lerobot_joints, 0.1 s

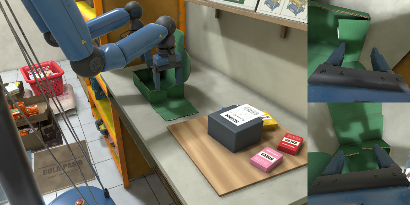R joints -12 10 92 0 -102 -70, 490 -127 943, 1 0 -100, -99 13 -1, 78. L joints -18 10 97 -1 -97 9, 512 80 974, 17 -3 -98, 16 99 -1, 68. Torso joints 822. Base. Camera -18 -949 1401, 41 77 -48, 86 -50 -6
{"right_j1.pos": -12.2, "right_j2.pos": 10.1, "right_j3.pos": 92.0, "right_j4.pos": -0.1, "right_j5.pos": -101.7, "right_j6.pos": -70.0, "right_grip.pos": 83, "left_j1.pos": -18.0, "left_j2.pos": 10.2, "left_j3.pos": 96.9, "left_j4.pos": -1.3, "left_j5.pos": -97.2, "left_j6.pos": 8.7, "left_grip.pos": 72, "t1.pos": 822.0, "forward.pos": 0.0, "left.pos": 0.0, "turn_left.pos": 0.0}

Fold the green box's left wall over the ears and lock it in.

{"right_j1.pos": -12.2, "right_j2.pos": 10.1, "right_j3.pos": 91.0, "right_j4.pos": -0.1, "right_j5.pos": -101.1, "right_j6.pos": -70.1, "right_grip.pos": 83, "left_j1.pos": -18.6, "left_j2.pos": 9.9, "left_j3.pos": 93.8, "left_j4.pos": -1.4, "left_j5.pos": -93.9, "left_j6.pos": 9.2, "left_grip.pos": 72, "t1.pos": 821.5, "forward.pos": -0.1, "left.pos": 0.1, "turn_left.pos": 0.0}
